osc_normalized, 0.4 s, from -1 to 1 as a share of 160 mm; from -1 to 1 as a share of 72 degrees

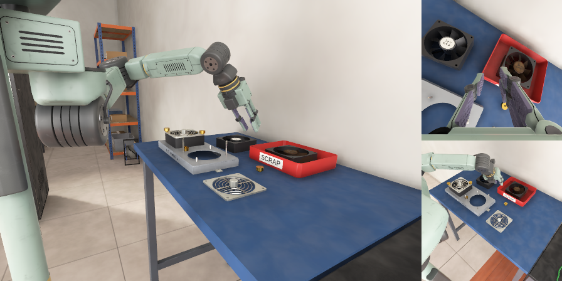R 717 -87 124, 57 -10 -81, 18 -95 25, 32. Base. Camera 95 -542 255, 68 70 -24, 72 -69 1

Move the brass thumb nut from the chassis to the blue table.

[-0.370, 0.486, -0.007, -0.083, 0.042, 0.258, 0.47, 0.000, 0.000, 0.000]
